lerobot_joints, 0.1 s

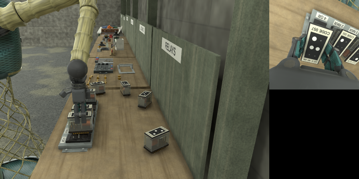R joints 114 20 -58 116 83 -44 76, 342 -736 996, 0 -1 -100, 38 92 -1, 56. Torso joints 845. Base. Camera 57 -1673 1481, 49 80 -34, 85 -52 1
{"j1.pos": 114.2, "j2.pos": 20.2, "j3.pos": -57.8, "j4.pos": 115.6, "j5.pos": 83.5, "j6.pos": -43.8, "j7.pos": 76.0, "grip.pos": 50, "t1.pos": 845.0, "forward.pos": 0.0, "left.pos": 0.0, "turn_left.pos": 0.0}

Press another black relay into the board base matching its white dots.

{"j1.pos": 113.9, "j2.pos": 20.6, "j3.pos": -56.9, "j4.pos": 117.2, "j5.pos": 85.7, "j6.pos": -43.1, "j7.pos": 76.1, "grip.pos": 40, "t1.pos": 845.2, "forward.pos": 0.1, "left.pos": 0.0, "turn_left.pos": 0.0}
